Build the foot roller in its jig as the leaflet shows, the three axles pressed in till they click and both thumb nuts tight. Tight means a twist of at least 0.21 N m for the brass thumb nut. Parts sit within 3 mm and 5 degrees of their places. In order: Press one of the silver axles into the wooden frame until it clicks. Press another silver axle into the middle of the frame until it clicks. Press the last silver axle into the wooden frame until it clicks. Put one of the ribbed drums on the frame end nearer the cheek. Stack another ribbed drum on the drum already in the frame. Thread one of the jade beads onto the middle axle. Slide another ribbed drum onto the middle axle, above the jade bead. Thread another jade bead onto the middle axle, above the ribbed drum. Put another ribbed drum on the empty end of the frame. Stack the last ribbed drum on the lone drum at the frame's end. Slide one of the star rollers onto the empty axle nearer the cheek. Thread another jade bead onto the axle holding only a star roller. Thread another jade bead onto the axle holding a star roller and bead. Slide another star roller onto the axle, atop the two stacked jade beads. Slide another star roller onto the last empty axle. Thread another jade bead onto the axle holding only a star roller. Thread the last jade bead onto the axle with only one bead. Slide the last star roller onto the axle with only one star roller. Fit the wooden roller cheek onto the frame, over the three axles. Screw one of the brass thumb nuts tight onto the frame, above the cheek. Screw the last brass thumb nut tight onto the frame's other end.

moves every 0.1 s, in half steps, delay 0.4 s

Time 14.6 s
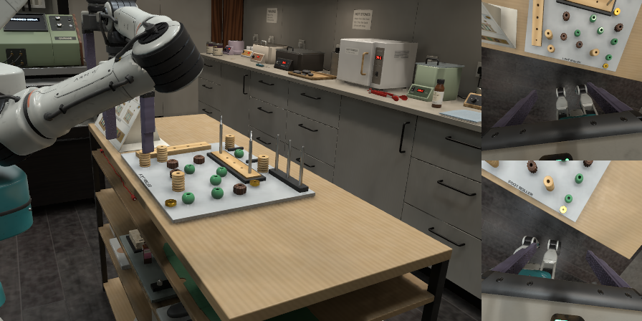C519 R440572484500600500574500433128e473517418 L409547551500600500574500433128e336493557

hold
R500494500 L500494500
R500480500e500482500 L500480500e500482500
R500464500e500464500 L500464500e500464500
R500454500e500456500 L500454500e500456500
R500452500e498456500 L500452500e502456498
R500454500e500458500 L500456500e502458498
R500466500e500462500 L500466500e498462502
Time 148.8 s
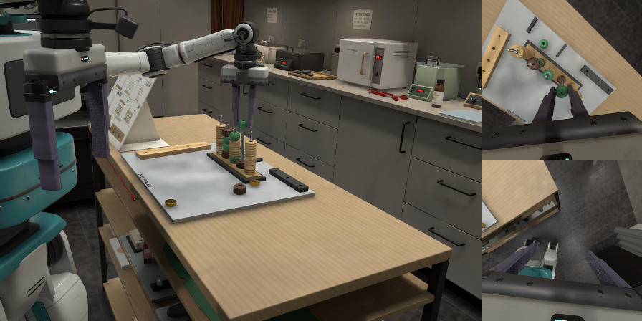C519 R441557404500600500482500402128e403502340 L503583573500600500597500474032e434539590

L500562500500500498500
L500558500
L500540500
L500522500500500500510
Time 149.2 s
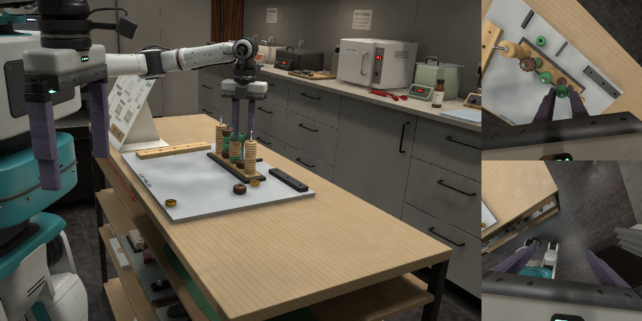C519 R441557404500600500482500402128e403502340 L503594573499600500597501474032e432541591

L500508500500500500509
L500502500
hold
hold
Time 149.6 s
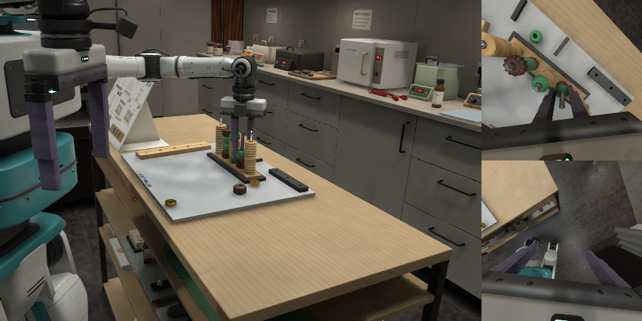C519 R441557404500600500482500402128e403502340 L503607573500600500597500474032e430543592

hold
hold
hold
L500476500
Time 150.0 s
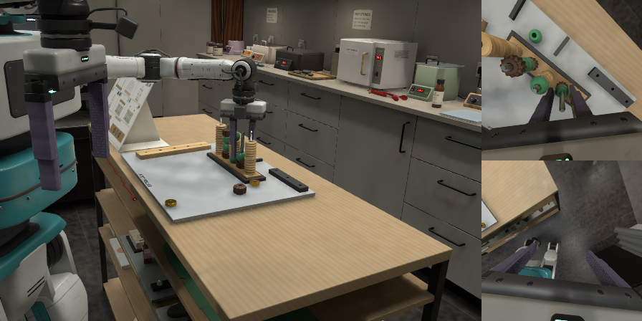C519 R441557404500600500482500402128e403502340 L503607573500600500597500474041e430543592

L500448500e506486499
L500420502e508478498
L499410506500498500503
L499426515500490500500
L499452523500480502500
L499474525500472502500
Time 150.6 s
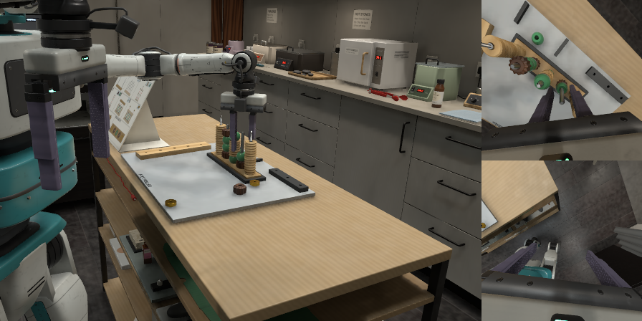C519 R441557404500600500482500402128e403502340 L503597573500600500597500474041e431540592

L499486523500466500500
L499492523500464500500
L499496525500464500500
L499498527500464500500
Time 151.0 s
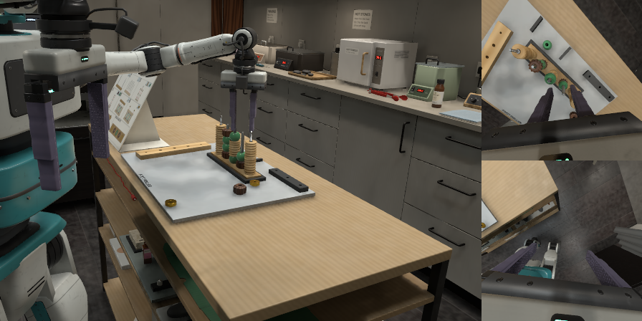C519 R441557404500600500482500402128e403502340 L503585578500600500599500488044e432538592

L498500529500464500500
L498500531500464500500
L498500531500464500500
L498500529500464500500
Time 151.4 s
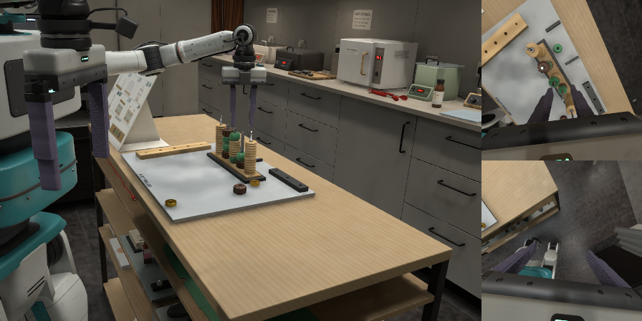C519 R441557404500600500482500402128e403502340 L503584583500600500599500515044e431537592

L498500529502464500500
L498500531502464500500
L498500529500464500500
L498500529500464500500
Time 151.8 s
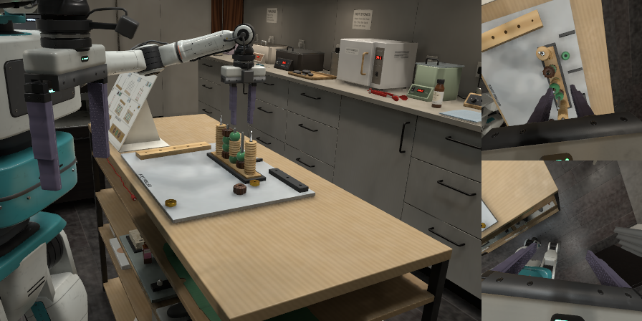C519 R441557404500600500482500402128e403502340 L502584590500600499591500542044e430537592

L498500529500466500500
L500502529500466500500
L500504529502464500500
L499506525502464500500
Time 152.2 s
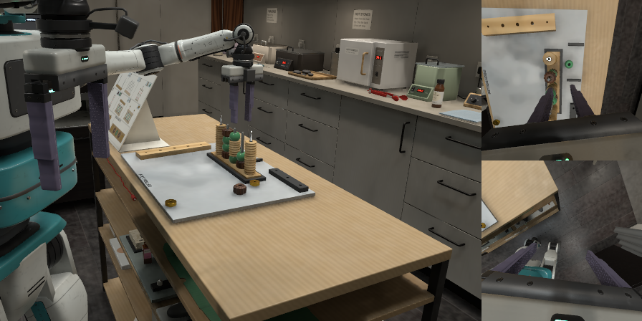C519 R441557404500600500482500402128e403502340 L502584595500600500578500563044e430537593

L499508523500464500500
L499512523500464500500
L498516521500464500500
L497520517500464500500
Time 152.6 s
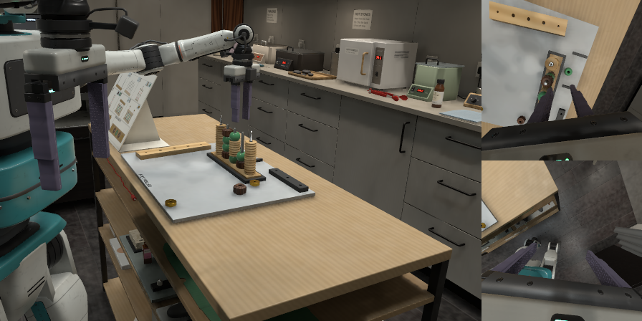C519 R441557404500600500482500402128e403502340 L501585602500600500556500583044e430537593

L499522515500466500500
L501524514502466500500
L501528512502464500500
L498528511500464500500
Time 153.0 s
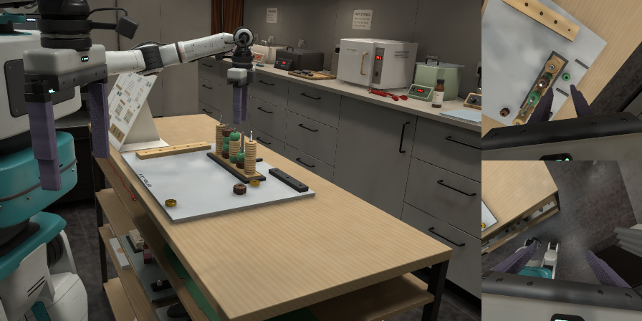C519 R441557404500600500482500402128e403502340 L501587606500600500534500594044e430537593

L500528508500464498500
L499528506500464500500
L499528506500464500500
L501528504500464500500
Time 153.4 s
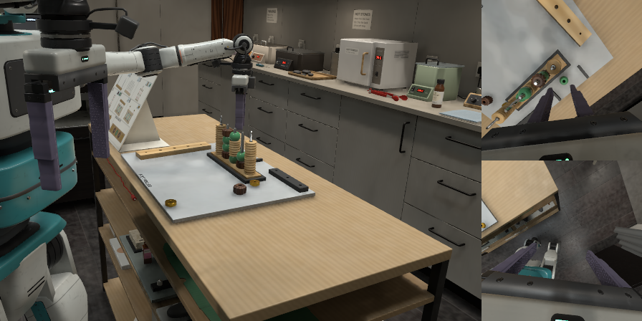C519 R441557404500600500482500402128e403502340 L501594609500600500504500600044e429539593

L500528502500466500500
L500522500500474500500
L500516500500482500500
L500508500500490500500
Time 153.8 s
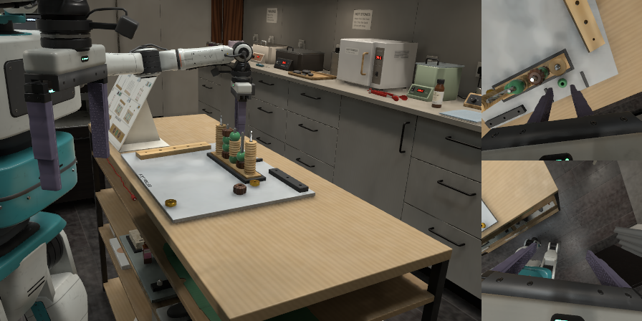C519 R441557404500600500482500402128e403502340 L501600611500600500476500597044e428540593

L500504500
hold
hold
hold
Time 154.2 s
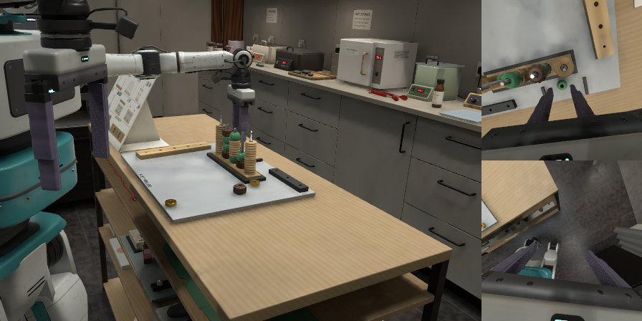C519 R441557404500600500482500402128e403502340 L501604611500600500462500592044e428541593

L500522502
L500544502
L500556502
L500554500
L500540500
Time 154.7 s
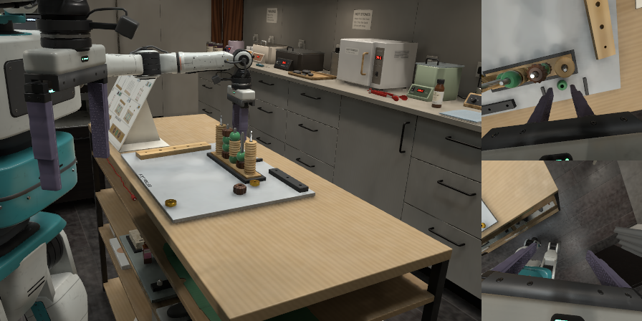C519 R441557404500600500482500402128e403502340 L501604611500600500462500592044e428541593

L500522500502500498500
hold
L500500500
hold
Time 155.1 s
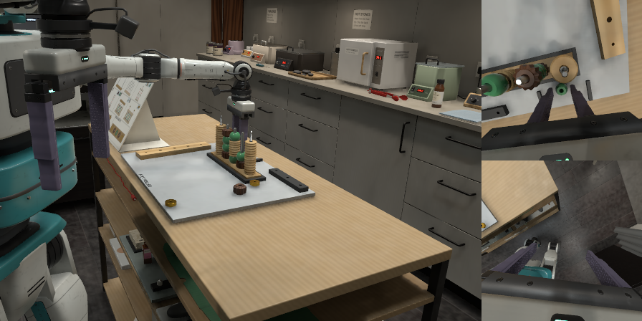C519 R441557404500600500482500402128e403502340 L501615611499600500462500592044e429543593

L502500500500500500460
L500500500500500500460
L500500500500500500460
hold
L500500500500500500464
hold
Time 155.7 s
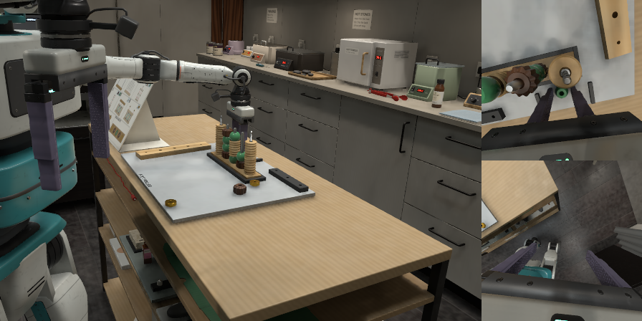C519 R441557404500600500482500402128e403502340 L501618611500600500462500592044e428544593

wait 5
L500474498
L500446492500502500500
L502422481500516500500
L502412469500530502500
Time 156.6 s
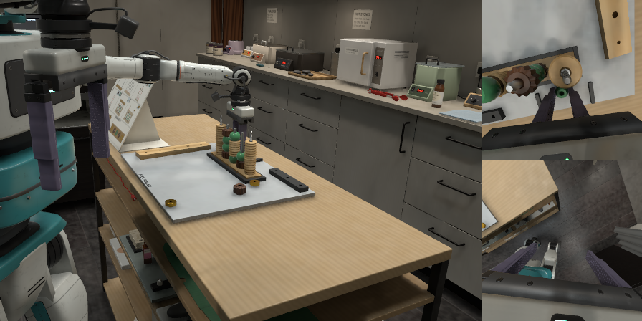C519 R441557404500600500482500402128e403502340 L501618611500600500462500592032e428544593

L500410461498536502500
L501412457498536502500
L502416453500538500500
L503426446500538500500e513484495
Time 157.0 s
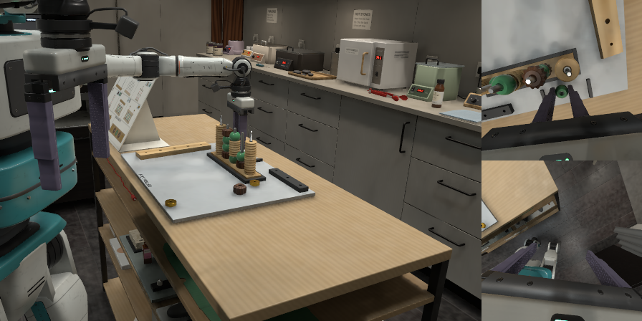C519 R441557404500600500482500402128e403502340 L501605608501600501469500595032e427540594

L503444436498538500500
L504464423498538502500
L504484413500536502500
L505496409500534500500
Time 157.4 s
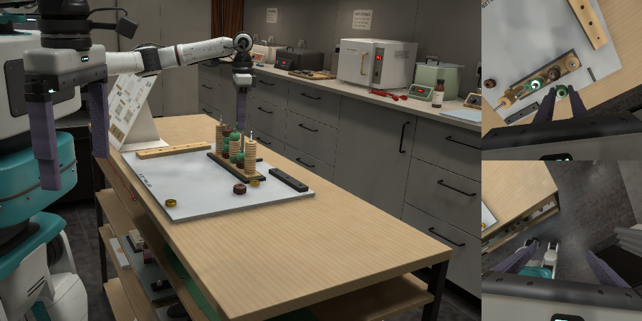C519 R441557404500600500482500402128e403502340 L502588600501600500494500600032e429538593

L504508432498530500500
L502516461498522500500
L501516484
hold
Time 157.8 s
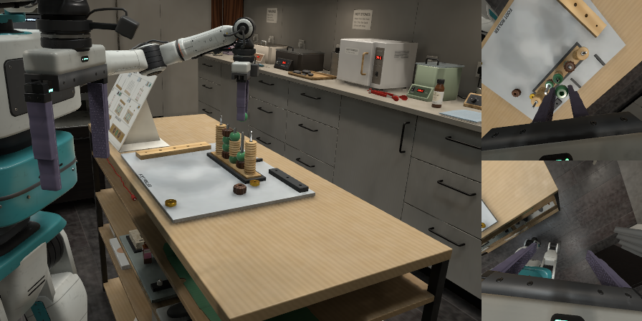C519 R441557404500600500482500402128e403502340 L503579584500600501522499597032e432537591

hold
L500500500500500500500
hold
hold
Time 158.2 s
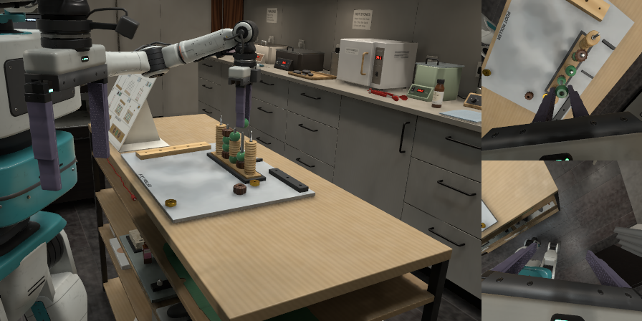C519 R441557404500600500482500402128e403502340 L503582573500600500538500593032e434538590

L500516500
L500532500
L500540500
L500540500
L500540500
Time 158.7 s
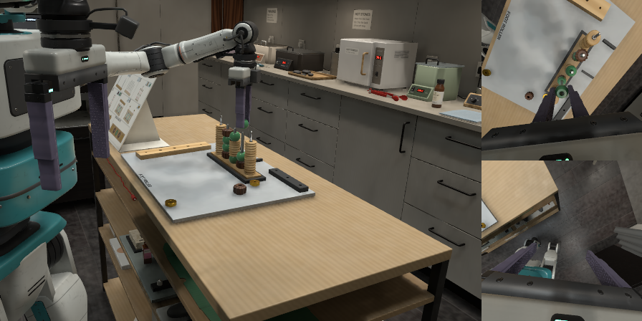C519 R441557404500600500482500402128e403502340 L503582573500600500538500593032e434538590

L500540502
L500540502
L500538500
L500528500
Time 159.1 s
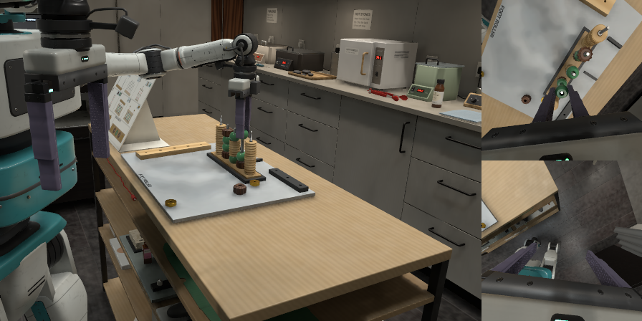C519 R441557404500600500482500402128e403502340 L503592573500600500538500593032e432540591

L500518500500500500510
L500508500500500500509
hold
hold
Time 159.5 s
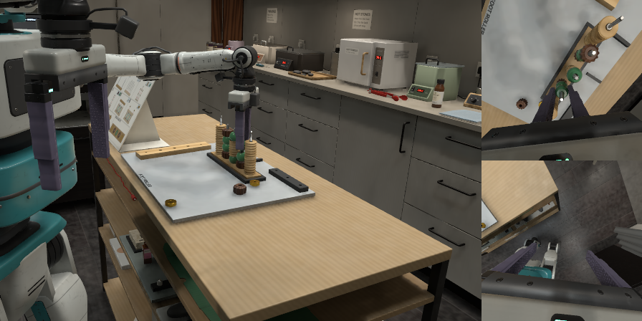C519 R441557404500600500482500402128e403502340 L503600573500600500538500593032e431541592

hold
L500500500
hold
hold
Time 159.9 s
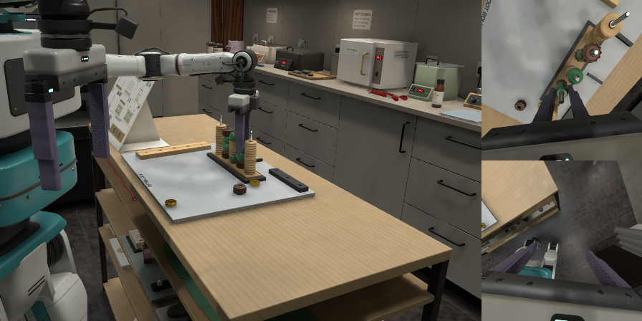C519 R441557404500600500482500402128e403502340 L503601573500600500538500593040e431542592

L500474500
L500444498
L498418492
L498410480500500500505
L499428449
L499460416e535492480
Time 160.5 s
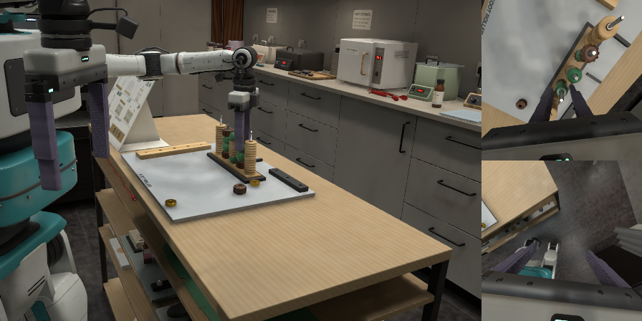C519 R441557404500600500482500402128e403502340 L503595573500600500538500593041e431541592

L497492400
L495514397
L496538403
L497556411
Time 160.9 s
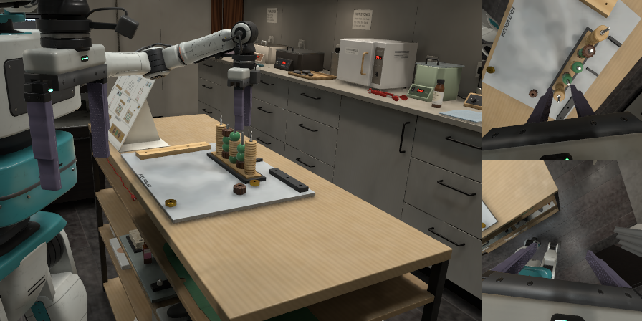C519 R441557404500600500482500402128e403502340 L503581565501600500538500593046e435539590

L498572423
L497580437
L498572462
L499556484
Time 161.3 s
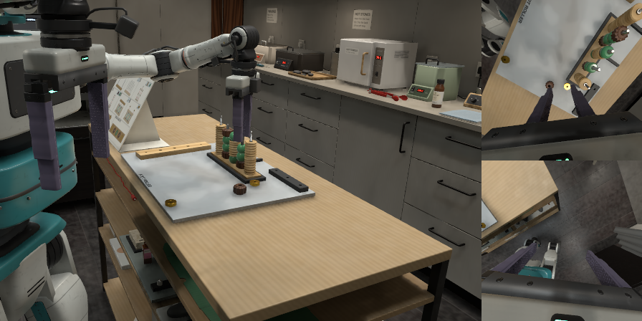C519 R441557404500600500482500402128e403502340 L502587541500600501538499593046e444542583

L499530496
L500510500
L500502500
hold
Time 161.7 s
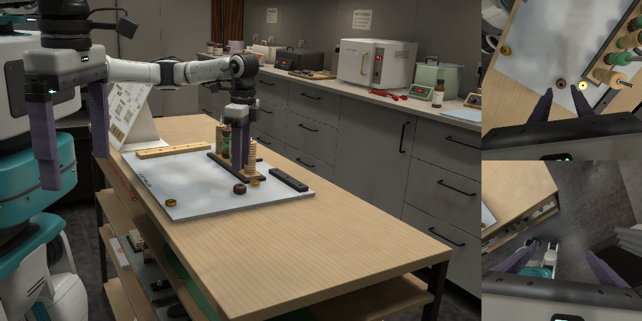C519 R441557404500600500482500402128e403502340 L502603532500600501538499593046e446548581

hold
L500522500
L500544500
L500556500
L500554500
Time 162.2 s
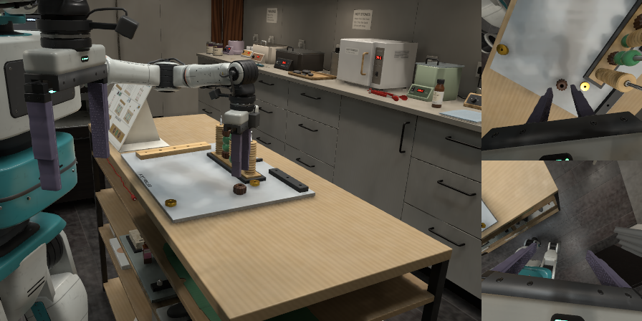C519 R441557404500600500482500402128e403502340 L502604532500600500538500593046e446548581

L500538500
L500520500
L500508500
L500502500
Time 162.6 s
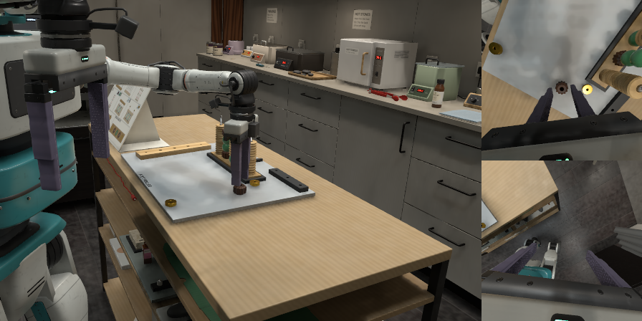C519 R441557404500600500482500402128e403502340 L502614532500600500538500593046e445551581

L500500500
L500500500500500500460
L500500500500500500460
L500500500500500500460
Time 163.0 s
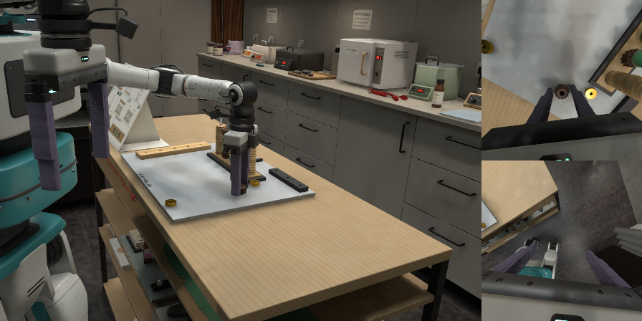C519 R441557404500600500482500402128e403502340 L502618532500600500538500593046e445552581

L500500500500500500465
hold
hold
hold
hold
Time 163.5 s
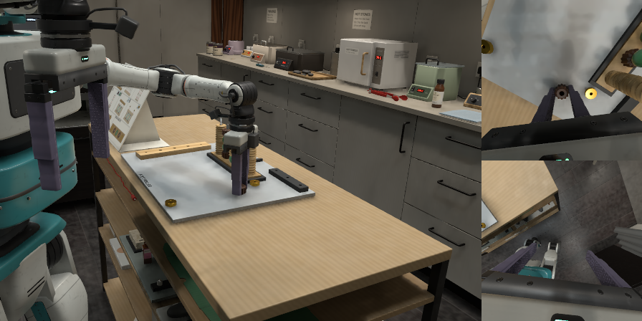C519 R441557404500600500482500402128e403502340 L502618532500600500538500593034e445552581

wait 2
L500476502
L499448506
L500422520500498500500
L501410535500496500500
L501406543500494502500
L501406545500494502500
L502410551500494502500
